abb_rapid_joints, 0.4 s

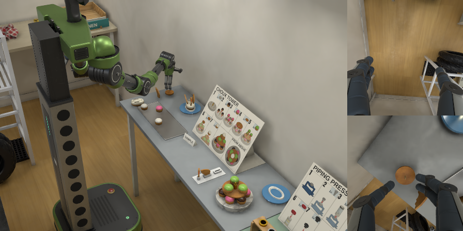R joints -37 47 51 11 -58 163, 642 224 70, 0 1 -100, -63 -78 0, 44, tips 0 -31 146, 12 30 147, -12 30 147. L joints 72 31 77 -42 -115 -88, 181 760 57, 0 0 -100, -100 0 0, 126, tips 0 75 145, 12 -74 147, -12 -74 147. Torso joints 575. Base. Camera -483 -1918 1444, 39 73 -55, 88 -48 -1
T_ROB_R: MoveAbsJ [-36.9,46.7,50.6,10.9,-58.3,163.4], vmax, fine, tool0;
T_ROB_R: g_MoveTo 44.2;
T_ROB_R: Set_thumb [0.0,-31.3,146.0];
T_ROB_R: Set_index [11.5,30.4,146.9];
T_ROB_R: Set_middle [-11.5,29.8,146.8];
T_ROB_L: MoveAbsJ [72.4,30.9,76.7,-42.4,-114.6,-88.3], vmax, fine, tool0;
T_ROB_L: g_MoveTo 126.1;
T_ROB_L: Set_thumb [0.0,75.2,145.4];
T_ROB_L: Set_index [11.5,-74.1,146.5];
T_ROB_L: Set_middle [-11.5,-74.1,146.5];
Set_torso [575.1];
Set_base [0.0,0.0,0.0];

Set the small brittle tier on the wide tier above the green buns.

T_ROB_R: MoveAbsJ [-36.9,47.1,45.0,11.6,-53.2,162.2], vmax, fine, tool0;
T_ROB_R: g_MoveTo 64.1;
T_ROB_R: Set_thumb [0.0,-41.3,146.0];
T_ROB_R: Set_index [11.5,40.4,146.9];
T_ROB_R: Set_middle [-11.5,39.8,146.8];
Set_base [-0.1,0.0,0.0];
